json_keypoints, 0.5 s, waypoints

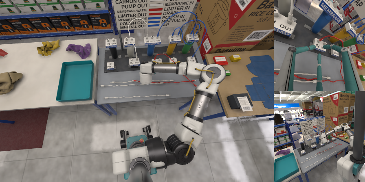R 698 -240 897, 70 -39 -60, -32 -92 22, 32, tips 0 -22 200, 19 11 200, -20 11 200. Base. Camera 161 -15 1734, 35 -5 -93, -16 -99 0
{"arm": {"points": [614.5, -193.5, 968.8, 706.5, -216.6, 890.9, 689.6, -264.4, 902.5], "thumb": [0.0, -22.2, 199.7], "index": [19.2, 11.1, 199.8], "middle": [-19.8, 11.4, 199.7]}, "base": [0.0, 0.0, 0.000]}

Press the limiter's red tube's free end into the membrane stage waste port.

{"arm": {"points": [557.9, -243.9, 1016.1, 600.8, -245.6, 901.1, 609.3, -294.2, 916.6], "thumb": [0.0, -23.0, 198.9], "index": [19.2, 11.0, 199.9], "middle": [-19.4, 11.3, 199.6]}}
